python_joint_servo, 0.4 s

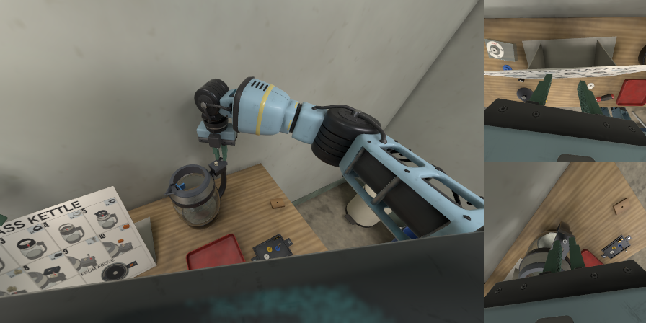R joints 93 4 -83 66 -98 94 -102, 513 12 243, 1 -1 -100, -28 -96 1, 15. L joints 86 94 -69 112 94 -98 25, 312 514 301, -1 0 -100, 9 -100 0, 48. Torso joints 514. Base. Camera 96 -10 640, 69 -8 -72, -12 -99 0
right.servo_j([1.632, 0.062, -1.449, 1.156, -1.711, 1.646, -1.779])
right.gripper.move(0.015)
left.servo_j([1.500, 1.633, -1.204, 1.961, 1.643, -1.714, 0.428])
left.gripper.move(0.048)
torso.move(0.514)
base.move(0.000, 0.000, 0.000)

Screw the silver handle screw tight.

right.servo_j([1.617, 0.057, -1.455, 1.142, -1.714, 1.635, -1.788])
